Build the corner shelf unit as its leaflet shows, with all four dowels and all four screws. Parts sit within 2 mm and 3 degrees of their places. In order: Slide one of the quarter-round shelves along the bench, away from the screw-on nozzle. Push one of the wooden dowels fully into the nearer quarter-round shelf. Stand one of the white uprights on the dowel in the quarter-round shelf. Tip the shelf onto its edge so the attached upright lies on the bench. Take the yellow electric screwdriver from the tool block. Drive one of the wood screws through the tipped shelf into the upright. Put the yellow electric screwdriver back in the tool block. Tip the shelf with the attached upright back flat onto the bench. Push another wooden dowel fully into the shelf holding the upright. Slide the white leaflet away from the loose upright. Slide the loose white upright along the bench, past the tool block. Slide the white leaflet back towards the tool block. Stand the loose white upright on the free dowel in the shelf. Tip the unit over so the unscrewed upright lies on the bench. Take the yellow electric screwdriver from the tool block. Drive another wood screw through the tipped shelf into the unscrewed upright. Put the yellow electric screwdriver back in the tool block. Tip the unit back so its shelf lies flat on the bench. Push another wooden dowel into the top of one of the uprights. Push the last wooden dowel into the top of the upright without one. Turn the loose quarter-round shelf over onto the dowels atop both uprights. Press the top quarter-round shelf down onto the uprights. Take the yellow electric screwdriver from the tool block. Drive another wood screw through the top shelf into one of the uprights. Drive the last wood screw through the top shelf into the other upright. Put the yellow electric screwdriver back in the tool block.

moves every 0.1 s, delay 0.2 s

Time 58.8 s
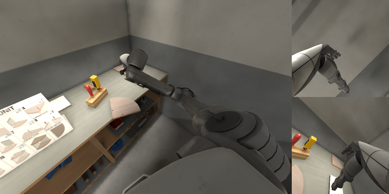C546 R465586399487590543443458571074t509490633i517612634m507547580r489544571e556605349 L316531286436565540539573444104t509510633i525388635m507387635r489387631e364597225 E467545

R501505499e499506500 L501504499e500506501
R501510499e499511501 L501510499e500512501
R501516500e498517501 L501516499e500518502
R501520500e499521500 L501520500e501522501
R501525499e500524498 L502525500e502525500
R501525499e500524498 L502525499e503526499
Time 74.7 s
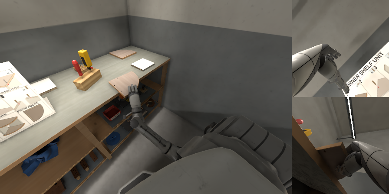C546 R473617387484500599500400500012t516537634i526564634m507565635r489565631e551648282 L315531286436565540540573444104t509510633i525388635m507387635r489387631e364597225 E467545

R498499503500509500500t503537482e486499506
R498500502499508501500t503537482i498482493
R498500502499507501500t503537482e490498509
R498499502500506500500t503537482
R500500502500504500500t503537482
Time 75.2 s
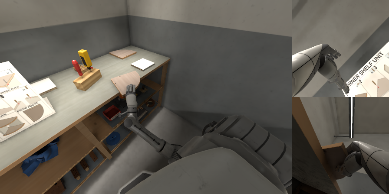C546 R471617389499501600500400501012t516537634i525564634m507565635r489565631e544647285 L315531286436565540540573444104t509510633i525388635m507387635r489387631e364597225 E467545

Rt503537482
Rt502537482
Rt502537482
R501500500500500501500t501529488i498486495m499492496r500495498
Rt500510497i499495499m500497499r500498499
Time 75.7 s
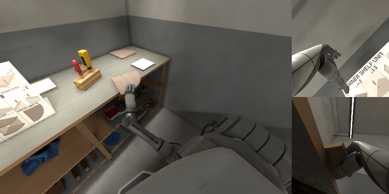C546 R471617389503500600500400500012t516537634i525564635m507565635r489565631e543647286 L315531286436565540539573444104t509510633i525388635m507387635r489387631e364597225 E467545

R502499499500500500500t500499500i500501500m500501500r500501500
hold
R501500500m500501500r500501500
R501500500t500500499i500501500r500501500
Rt500498500i500502500m500503500r500503500
